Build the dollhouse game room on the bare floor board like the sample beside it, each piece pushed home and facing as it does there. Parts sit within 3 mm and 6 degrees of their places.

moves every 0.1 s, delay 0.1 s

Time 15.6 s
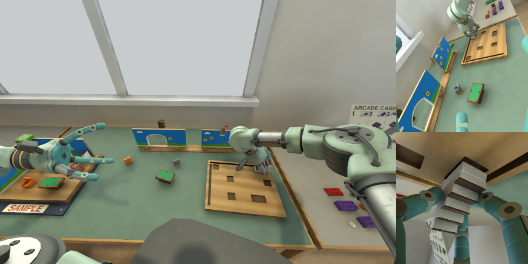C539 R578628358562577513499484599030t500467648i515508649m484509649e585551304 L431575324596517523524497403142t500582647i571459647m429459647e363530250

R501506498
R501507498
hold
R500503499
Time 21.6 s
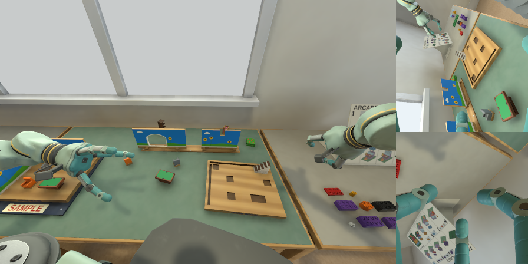C539 R611586341523580555497444583049t500459646i525515647m476514647e639538251 L445581316596524487474563427142t500582647i571459647m429459647e361543263

L523519496563547502500e510521549
L520519502564549502500e514517551
L518517509564550501500
L516515516562550501500
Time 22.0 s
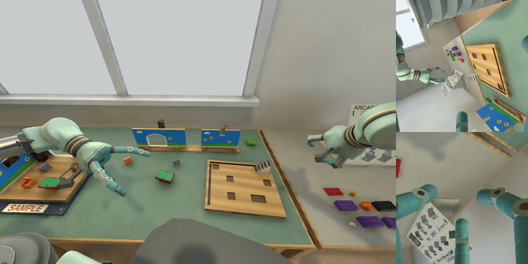C539 R611586341523580555497444583049t500459646i525515647m476514647e639538251 L452587313583544465453588499142t500582647i571459647m429459647e364550277

Re499501501 L514511523559550502500e521503549
L512507528556548503500
L511502531552546504500
L510497532547543505500
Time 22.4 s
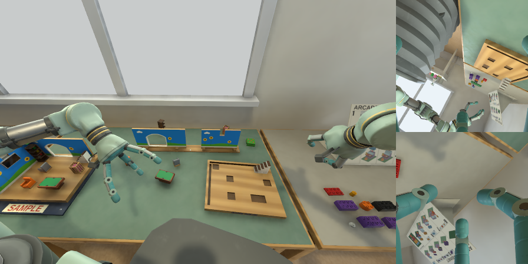C539 R611586341523580555497444583049t500459646i525515647m476514647e639538251 L456593319562569463472564572142t500582647i571459647m429459647e369552291

Re499501502 L509494532541539505500e521489534
L509491530536534506500
L507490526530528505500
L506490521523522505500
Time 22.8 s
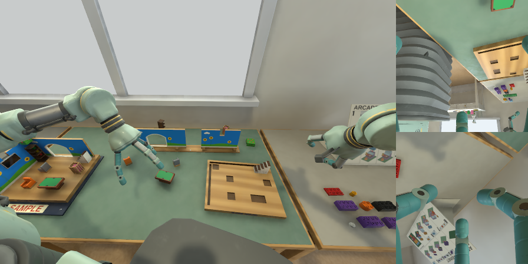C539 R611586341523580555497444583049t500459646i525515647m476514647e639538251 L458592329544587477508522597142t500582647i571459647m429459647e375549302

L505492515517515504500
L503494509510509503500
hold
L501497501502502500500
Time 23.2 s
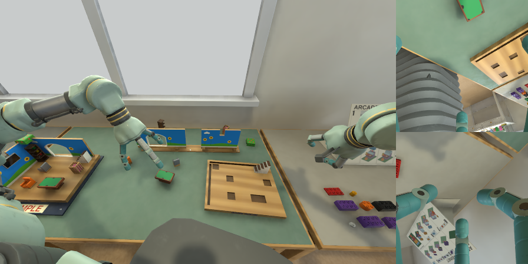C539 R611586341523580555497444583049t500459646i525515647m476514647e639538251 L460590336536592488527502596142t500582647i571459647m429459647e379546306

hold
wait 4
L500498498
L500498497
hold
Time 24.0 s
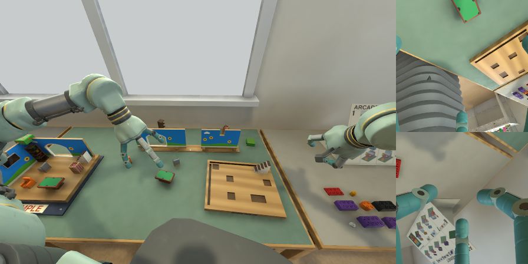C539 R611586341523580555497444583049t500459646i525515647m476514647e639538251 L460590336536593489529500596142t500582647i571459647m429459647e379546307

hold
hold
hold
L500505501503499500500t500493500i494503500m506503500
L499514502506499500500t500488500i489506500m511506500
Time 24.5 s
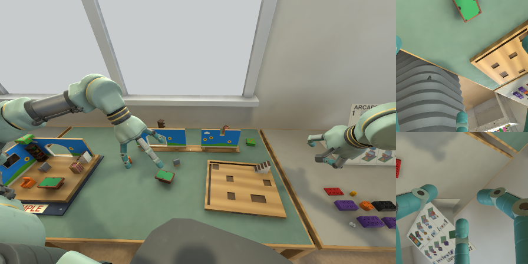C539 R611586341523580555497444583049t500459646i525515647m476514647e639538251 L460590336536593489529500596142t500582647i571459647m429459647e379546307

L499531504508498500500t500489500i490506500m510506500
L499546506508499500500t500491500i491506500m509506500
L500558508t500494500i491506500m509506500
L500563508501500500500t500495500i490506500m510506500
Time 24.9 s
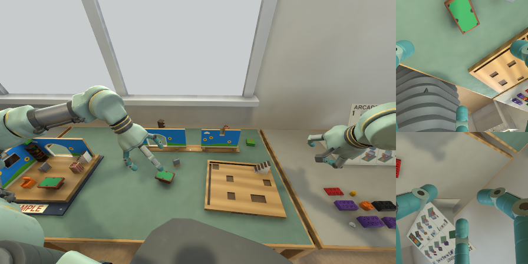C539 R611586341523580555497444583049t500459646i525515647m476514647e639538251 L460599338536593496528493596119t500568647i558467647m442467647e378548305

L500560508497500500500t500495500i490505500m510505500
L500554507494501500500t500493500i490505500m510505500
L501544505494501501500t500492500i490505500m510505500
L502534502494501501500t500492500i490506500m510506500
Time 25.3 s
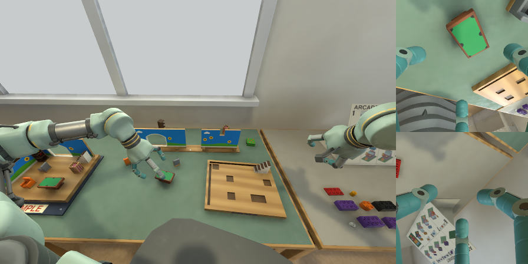C539 R611586341523580555497444583049t500459646i525515647m476514647e639538251 L460618341536593493528496596095t500560647i546473647m454473647e379554306

L502521500t500492500i490506500m510506500
Lt500492500i496503500m504503500
Lt500491500i496502500m504502500
L500500499t500490500
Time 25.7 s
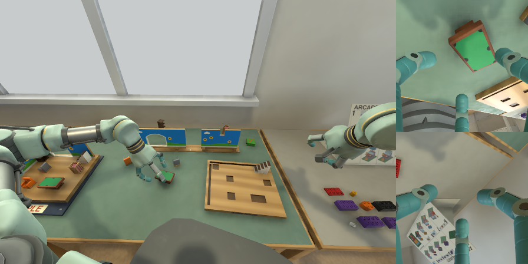C539 R611586341523580555497444583049t500459646i525515647m476514647e639537251 L460625341535593489529500596074t500550647i537479647m463479647e381557309

Lt500497499i493504498m507504498
Lt500486497i480512494m520512494
Lt500512500i492505500m508505500
Lt500520501i491505502m509505502
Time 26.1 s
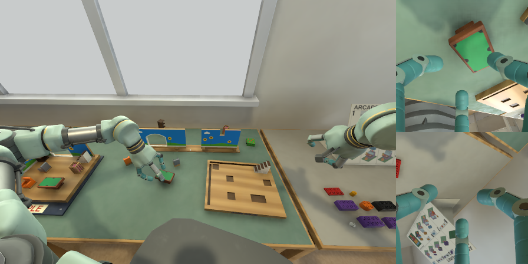C539 R611586341523580555497444583049t500459646i525515647m476514647e639538251 L460625341535593489529500596048t500539646i525486644m475486644e381557309

Li495503503m505503503
hold
hold
hold
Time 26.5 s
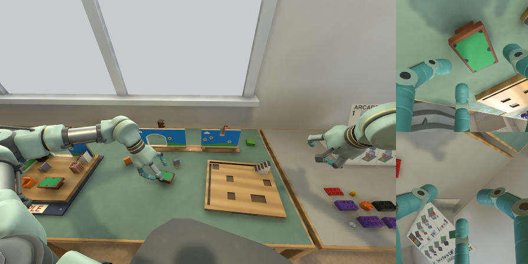C539 R611586341523580555497444583049t500459646i525515647m476514647e639538251 L460625341535593489529500596054t500561647i519489647m481489647e381557309

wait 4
L502505499t500501500
L504511499e504502505
L506517498500501499500e505504506
L506519498
